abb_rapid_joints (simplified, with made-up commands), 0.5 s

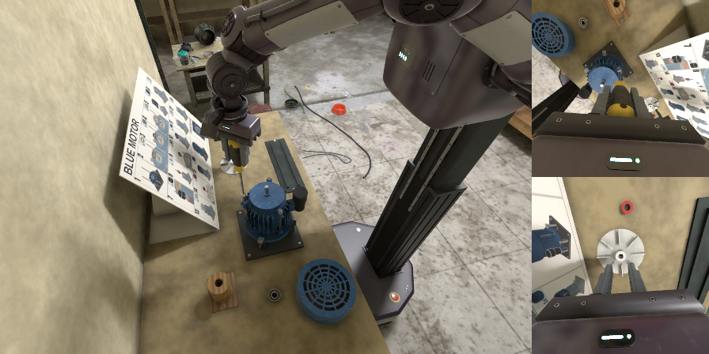R joints 77 37 -121 60 -51 9 30, 537 -335 84, 0 0 -100, -100 0 0, 26. L joints 122 -2 -133 80 -50 37 -137, 540 -2 360, 2 1 -100, 76 -65 1, 33. Torso joints 911. Base. Camera 570 475 821, -13 -65 -75, -97 23 -3
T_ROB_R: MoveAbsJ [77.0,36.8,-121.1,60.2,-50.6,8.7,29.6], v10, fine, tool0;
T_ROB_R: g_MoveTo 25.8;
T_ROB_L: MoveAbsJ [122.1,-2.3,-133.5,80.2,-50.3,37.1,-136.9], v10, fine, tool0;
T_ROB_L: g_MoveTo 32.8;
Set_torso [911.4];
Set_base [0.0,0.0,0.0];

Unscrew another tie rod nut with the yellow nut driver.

T_ROB_L: MoveAbsJ [113.2,1.7,-120.2,75.3,-68.1,29.1,-79.7], v150, fine, tool0;
T_ROB_L: g_MoveTo 0.0;
Set_base [0.0,-0.1,0.0];
